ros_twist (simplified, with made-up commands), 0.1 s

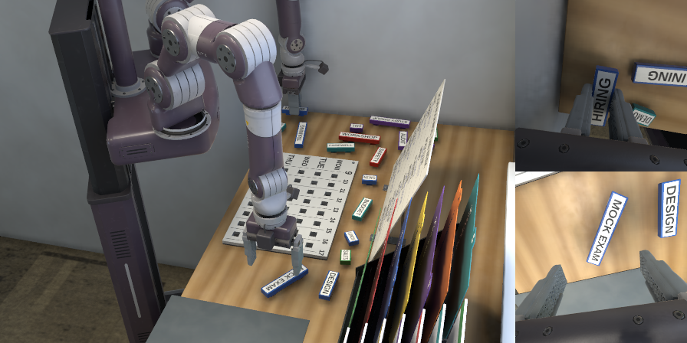R 217 -422 78, -1 0 -100, 87 -49 -1, 94. L 389 273 33, 0 0 -100, -40 -92 0, 24. Base. Camera 115 -1491 1106, 6 81 -59, 99 -14 -8

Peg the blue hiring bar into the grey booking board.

right_twist: {linear: {x: 0.000, y: 0.000, z: 0.000}, angular: {x: 0.00, y: 0.00, z: 0.00}}
right_gripper: {position: 0.094}
left_twist: {linear: {x: -0.033, y: -0.181, z: 0.059}, angular: {x: 0.00, y: -0.01, z: -0.86}}
left_gripper: {position: 0.000}
cmd_vel: {linear: {x: 0.000, y: 0.000}, angular: {z: 0.00}}
